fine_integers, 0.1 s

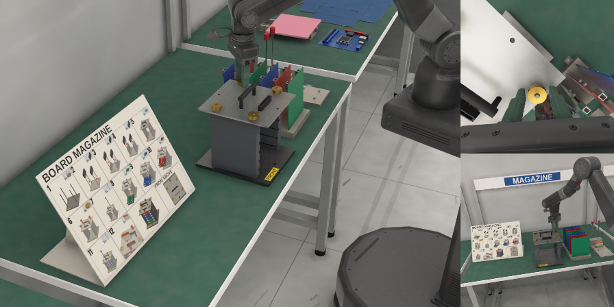R 485 401 1015, 0 0 -100, 88 -47 0, 37. Base. Camera -606 1736 1906, 54 -63 -55, -76 -65 0
48516,40093,101541,-26926,-16176,-63,3719,0,0,0

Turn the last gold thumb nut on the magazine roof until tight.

48532,40128,101547,-23614,-20706,-40,3719,-4,-6,0
